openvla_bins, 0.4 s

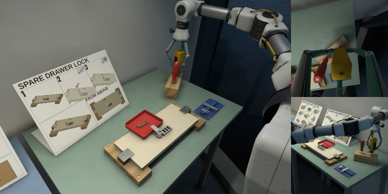R 181 -184 1086, -3 81 58, 100 -2 7, 40, tips 0 -25 197, 23 16 199, -22 14 198. Base. Camera 625, 3 -81 -58

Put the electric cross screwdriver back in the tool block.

128 127 127 128 128 128 64 128 128 128 128 127 128 128 129 128 128 128 128
